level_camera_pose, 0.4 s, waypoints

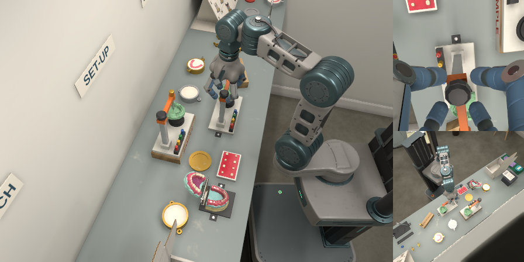R 94 743 691, -1 100 0, -39 0 92, 47, tips 0 -33 157, 33 0 157, 0 33 157, -33 0 157. Base. Camera 947, 0 82 58, 100 0 0
R523686423499600500461500592047t500500500i500500500m500500500r500500500 B500500500

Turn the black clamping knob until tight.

R523686423500600500403500525047t500500499
